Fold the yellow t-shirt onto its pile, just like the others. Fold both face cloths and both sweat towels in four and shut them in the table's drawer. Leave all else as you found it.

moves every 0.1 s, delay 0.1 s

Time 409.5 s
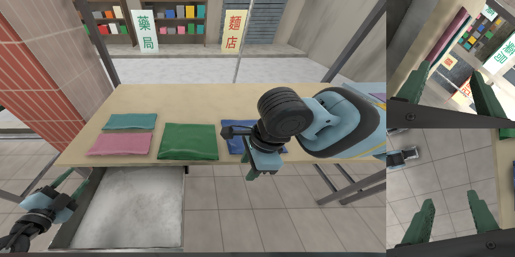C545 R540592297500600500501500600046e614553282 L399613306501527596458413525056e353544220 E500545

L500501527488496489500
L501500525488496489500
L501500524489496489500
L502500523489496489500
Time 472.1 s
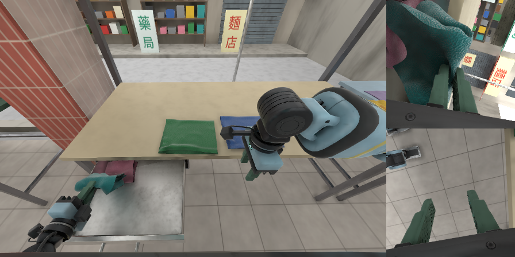C545 R540592297500600500501500600046e614553282 L408623300500525597500403525008e355559221 E500545

hold
hold
hold
hold
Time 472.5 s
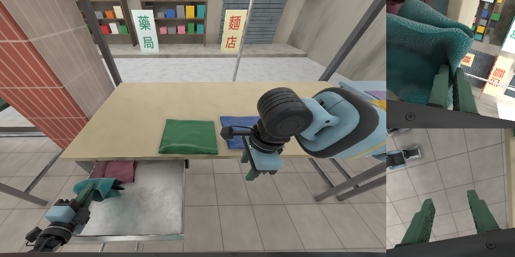C545 R540592297500600500501500600046e614553282 L408623299500524597500403524008e355560221 E500545

hold
hold
hold
hold
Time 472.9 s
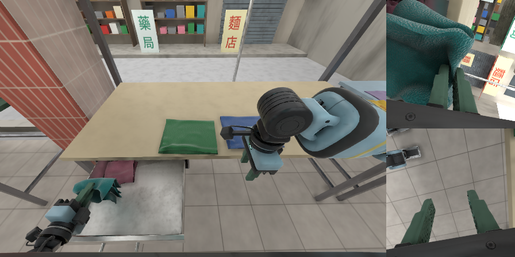C545 R540592297500600500501500600046e614553282 L408623299500524597500403524008e355560221 E500545

hold
hold
hold
hold
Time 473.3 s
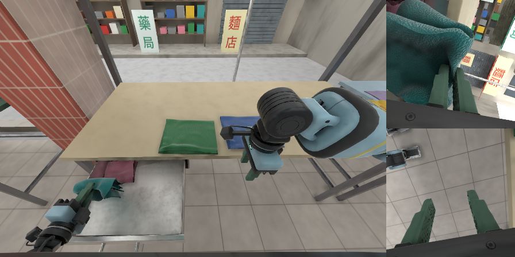C545 R540592297500600500501500600046e614553282 L408623299500524597500403524008e355560221 E500545

hold
hold
L500500504499500500500
L500500510
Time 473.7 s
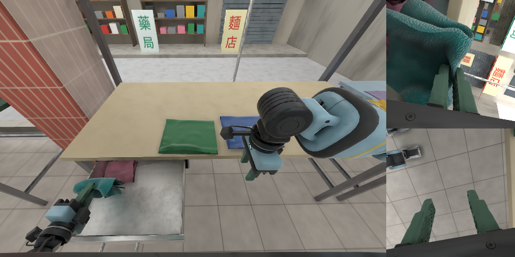C545 R540592297500600500501500600046e614553282 L408623299500524597500403524008e355560221 E500545

L500501516498500500500
L500503519497500500500
L500503520497500500500
L500504520496500499500
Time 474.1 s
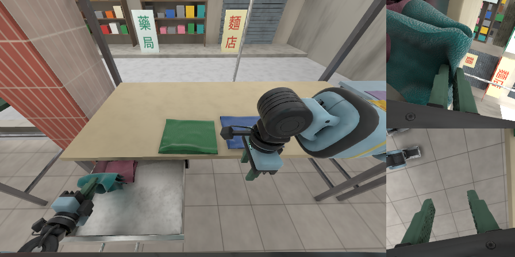C545 R540592297500600500501500600046e614553282 L408623306500527596500404527008e355561223 E500545

L500506520495500499500
L500508519494500500500
L500507515495500500500
L500506510496500500500
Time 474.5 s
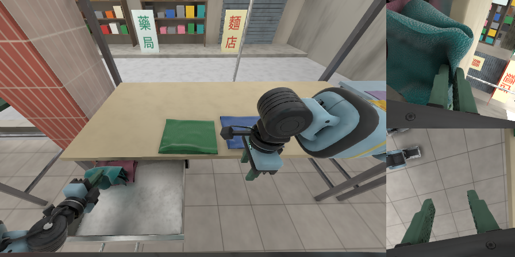C545 R540592297500600500501500600046e614553282 L408626315500535594500406535008e356566225 E500545

L500504505
hold
hold
hold
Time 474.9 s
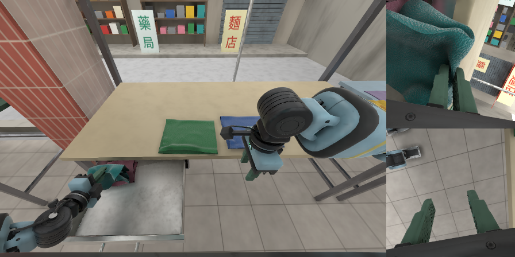C545 R540592297500600500501500600046e614553282 L408628317500537593500407537008e356567226 E500545

L500503497496500500500
L500507494493500500500
L500511491490500500500
L500515489488500500500
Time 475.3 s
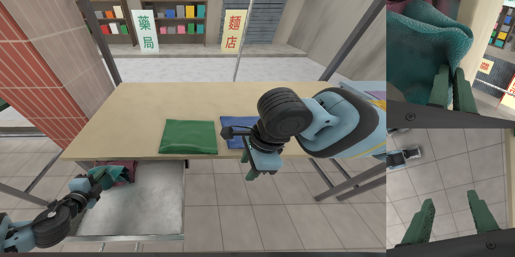C545 R540592297500600500501500600046e614553282 L408630316500543590500410543008e356565226 E500545

L500515489487500500500
L500514489486500500500
L500513490486500500500
L500512490486500500500
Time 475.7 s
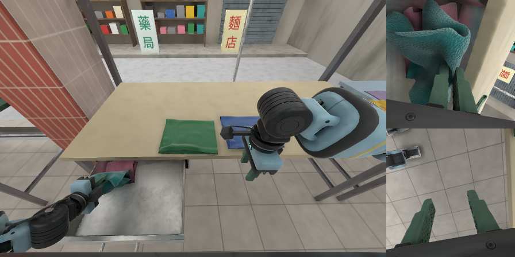C545 R540592297500600500501500600046e614553282 L408635311500558582500418558008e356564226 E500545

L500511490486500500500
L500511490486500500500
L500511491486500500500
L500511490486500500500
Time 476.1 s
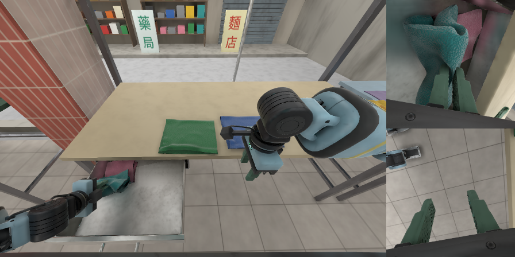C545 R540592297500600500501500600046e614553282 L408641307500575566500434575008e356563228 E500545

L500511490486500500500
L501512490486501500500
L500512490486500500500
L500511490486500499500
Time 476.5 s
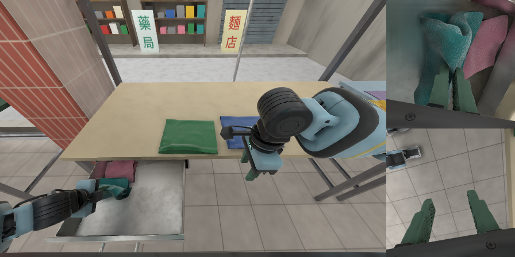C545 R540592297500600500501500600046e614553282 L408645303500585552501448585008e356564229 E500545

L500511490486500499500
L500511490486500500500
L501511488486500500500
L501511488487500500500
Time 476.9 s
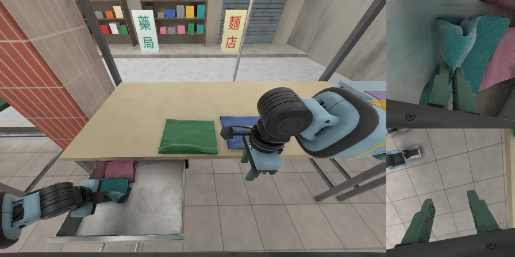C545 R540592297500600500501500600046e614553282 L408650299500594534500466594007e357566232 E500545

L500511487488500500500
L500511487488500500500e503504508
L500510486488500500500
L500510486488500500500
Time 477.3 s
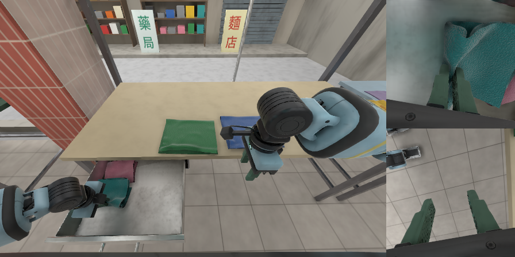C545 R540592297500600501501499600046e614553282 L408655293500599516500484599007e359569235 E500545

L500509487490500500500
L500505491493500500500
L500502495
L500501498
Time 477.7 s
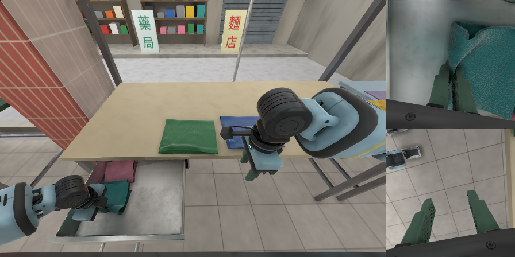C545 R540593297500600500501500600046e614553282 L408658288500600502500498600007e360571236 E500545

hold
hold
L500500500500500500525
L500499500
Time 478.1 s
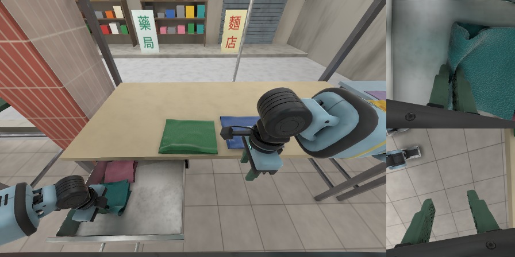C545 R540593297500600500501500600046e614553282 L408659288500600501500499600007e360571236 E500545

hold
L500498501
L500498501
L500498500
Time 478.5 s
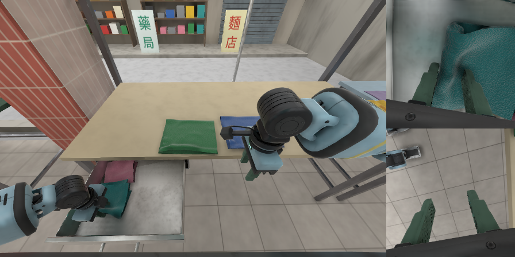C545 R540593297500600500501500600046e614553282 L408658288500600501500499600032e360571236 E500545

L500498500
hold
hold
hold
L501493500
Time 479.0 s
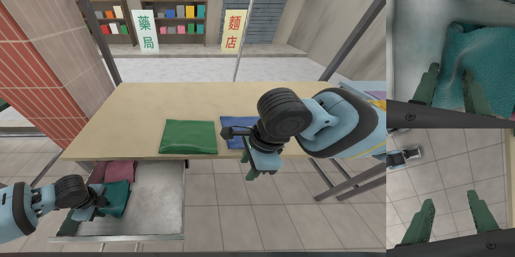C545 R540593297500600500501500600046e614553282 L408657288500600501500499600032e359571236 E500545

L501484500
L500475501500501500500
L500470501499501500500
L501468502499501500500
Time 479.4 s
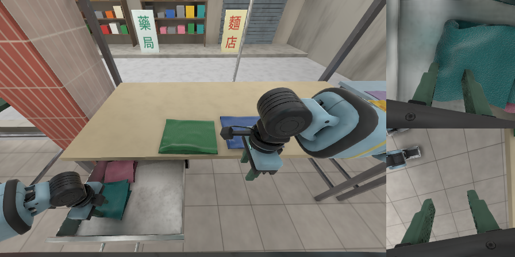C545 R540593297500600500501500600046e614553282 L408651288500600501500499600032e358567236 E500545

L501468504499502500500
L503468506500503500500
L504469508500504500500
L505469511500504500500
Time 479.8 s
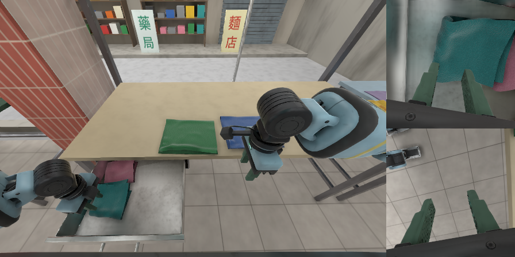C545 R540593297500600500501500600046e614553282 L409637290500600501503499600032e357562236 E500545

L506471513499503500500
L505477511499503500500
L504483509500502500500
L502491505
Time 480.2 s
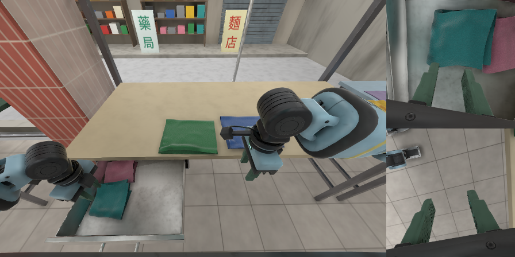C545 R540593297500600500501500600046e614553282 L411624295500600500509500600032e358562239 E500545

hold
hold
R497501501500504500514 L506498507500504500528
R493503503500508500500 L513494515500508500500
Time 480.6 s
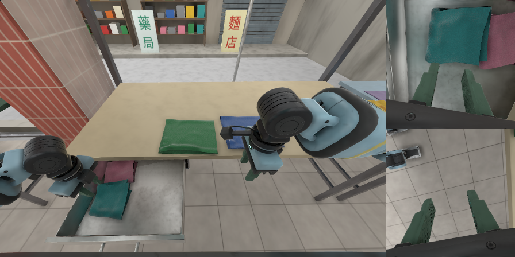C545 R540593297500600500501500600046e614553282 L412622296500600500509500600032e358562240 E500545

R490506504500512500500 L520490523500512500500
R487507505500515500500 L525487529500516500500
R485507506500517500500 L528487531500517500500e522512539
R485507506500517500500 L529488531500517499500
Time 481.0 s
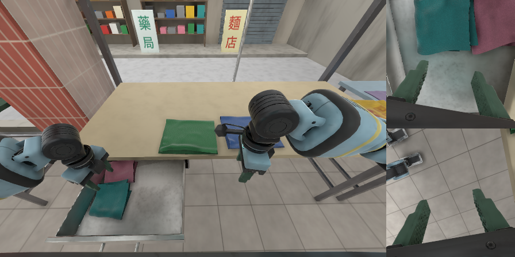C545 R535595299500600500521500598060e609555286 L421617307500600500530500595060e367569256 E500545

R485507506500517500500 L530489530500517500500
R485507506500517500500 L530490528500517500500
R485507506500517501500 L530492527500517500500
R484507505500517501500 L530494526500517500500
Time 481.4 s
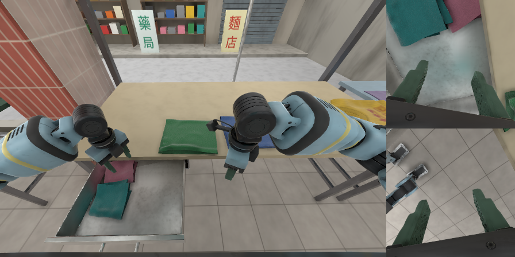C545 R528598302500600500546500589060e602557289 L434613319500600500553500585060e379572271 E500545

R484507505500517500500 L531495525501517500500
R484507506500517500500 L531496524501516500500
R484507506500517500500 L531497524501516499500
R484507506500517500500 L532497523501516499500
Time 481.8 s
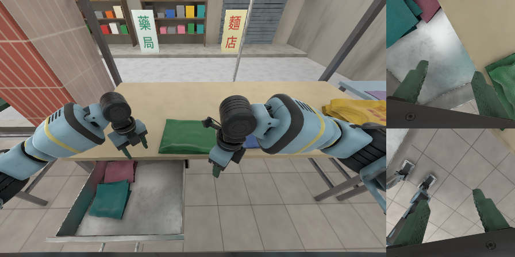C545 R522601304500600500565500576060e597559292 L446611329500600500571500571060e389572280 E500545

R483507506500517500500 L532497522502515500500
R482507506500517500500e484501506 L533497522502515500500
R483507506501516500500 L533498521501516500500
R484506507501517500500 L534498520501516500500
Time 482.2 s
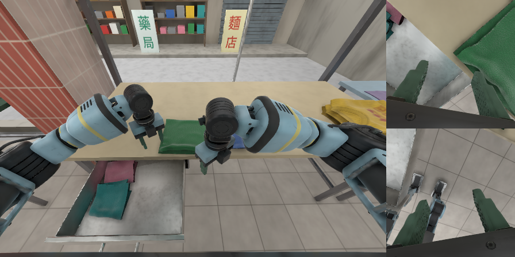C545 R513604307500600500584500554060e588561295 L462609340500600501587499549060e406569292 E500545

R484507506500517501500 L534499519501516500500
R483508506500517501500 L535499519502516500500
R483508507500517500500 L536500519502515500500
R484509507500517500500 L537502518501515500500
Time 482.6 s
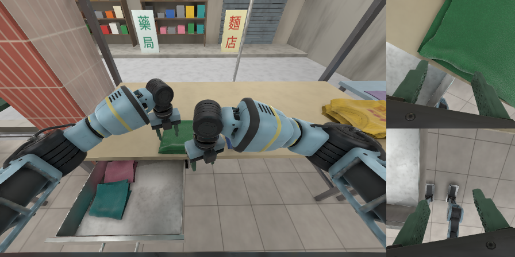C545 R506607310500600500595500531060e581563296 L477609349500600503596500527060e422566297 E500545

R485510507501517500500 L538506516501515500500
R486510507500516500500 L538509515502514500500
R488508506500513500500 L532509512502511500500
R491506504500509500500 L523508508501508500500
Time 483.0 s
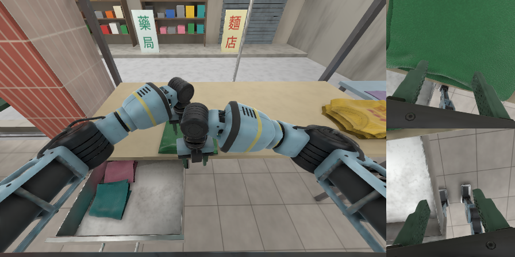C545 R500612313500600499600500506060e574566297 L494611356500600504600500505060e441563299 E500545

R496503502501505500500 L512505504501504500500
hold
hold
L499500501500500499500
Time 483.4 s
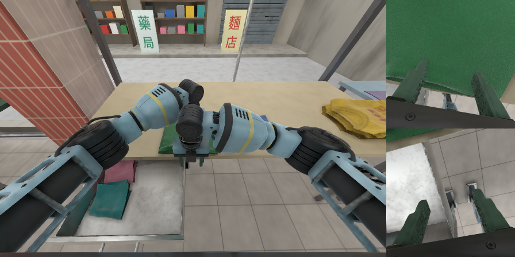C545 R498613314500600500600500500060e573567297 L498613357499600505600501500060e445563299 E500545

hold
L500500500
B501500500
B509500500
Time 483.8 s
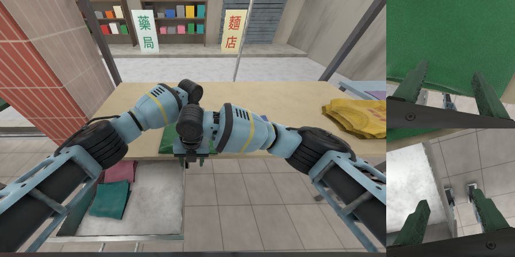C545 R498613314500600500600500500060e573567297 L498613357500600505600500500060e444563299 E500545

R499500500 B524500500
B539500501
R500503505 B550500501
B553500500
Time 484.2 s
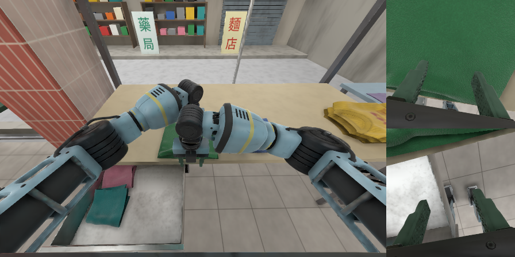C544 R498612314500600501600500500060e573567298 L498612358500600505600500500060e444563300 E500545

B548500500
B538500501
B523500501
hold
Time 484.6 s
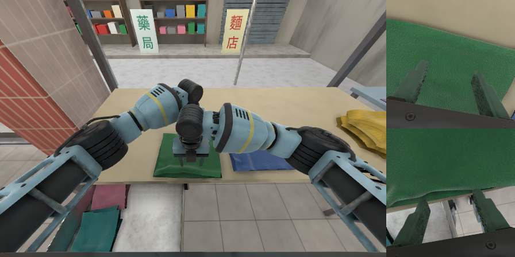C545 R498613313500600500600500500060e573567296 L498613357500600505600500500060e444563298 E500545

hold
hold
hold
hold
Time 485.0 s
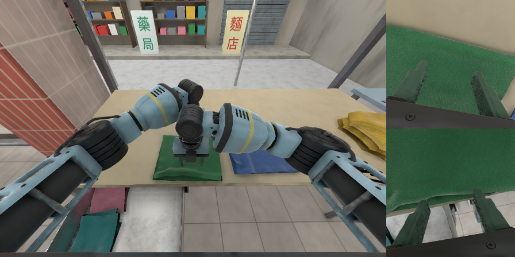C545 R498613314500600501600500500060e573567298 L498613357500600505600500500060e444563300 E500545

hold
hold
hold
hold
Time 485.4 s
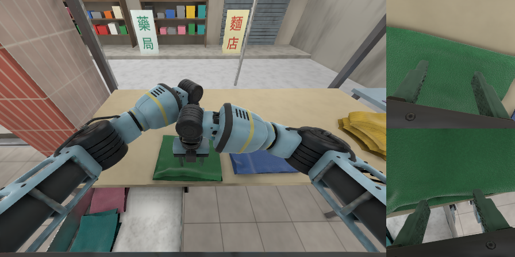C545 R498613314500600500600500500060e573567297 L498613357500600505600500500060e444563299 E500545

R499507500500500500503 L500507500
R499514499 L500514499
R498522499 L500521499
R498526499 L499525499
